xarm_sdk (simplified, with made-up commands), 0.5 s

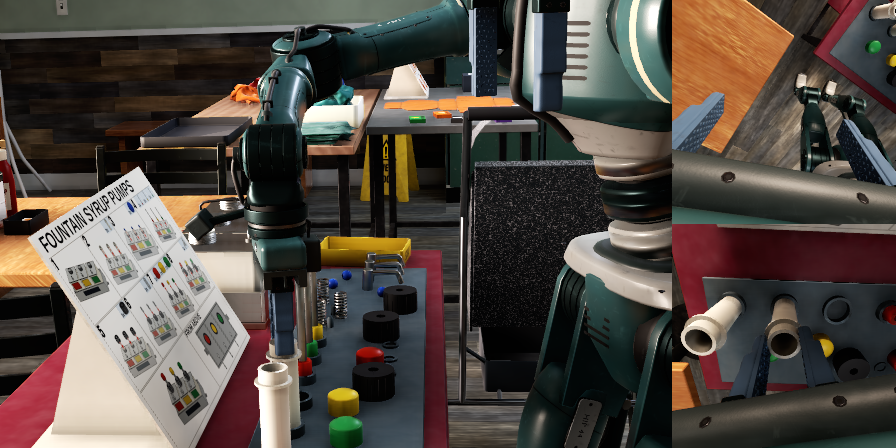R 460 41 114, 0 0 -100, -9 -100 0, 29. L 321 340 409, 0 0 -100, 0 -100 0, 110. Base. Camera 679 1116 499, -25 -94 -23, -96 26 -3
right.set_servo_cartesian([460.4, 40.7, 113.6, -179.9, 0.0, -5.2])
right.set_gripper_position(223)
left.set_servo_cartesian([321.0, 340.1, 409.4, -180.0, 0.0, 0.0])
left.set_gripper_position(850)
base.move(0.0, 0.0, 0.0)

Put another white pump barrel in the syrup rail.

right.set_servo_cartesian([458.6, -19.1, 169.3, -179.9, -0.1, -3.8])
right.set_gripper_position(0)
left.set_servo_cartesian([321.1, 340.4, 409.6, -180.0, 0.0, 0.0])
base.move(-0.2, -0.1, 0.0)
